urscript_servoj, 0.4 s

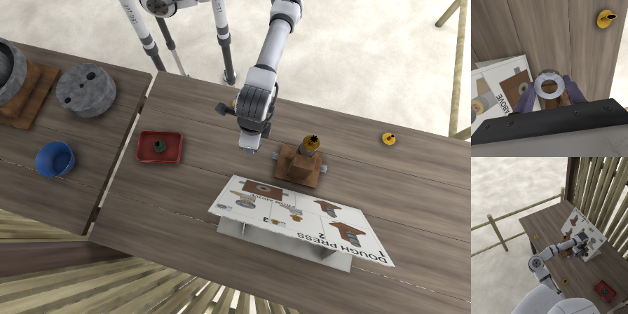R joints -80 105 88 105 75 88 -97, 677 211 164, 0 -1 -100, -95 32 0, 53. Torso joints 597. Base. Camera 939 178 901, -29 -3 -96, 11 99 -6
servoj([-1.3924, 1.8258, 1.5323, 1.8352, 1.3098, 1.5370, -1.6858])
rq_move(132)
set_torso([0.597])
set_base([0.000, 0.000, 0.0000])

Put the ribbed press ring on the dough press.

servoj([-1.3819, 1.8952, 1.4813, 1.6037, 1.2407, 1.6479, -1.7847])
rq_move(155)
set_torso([0.601])
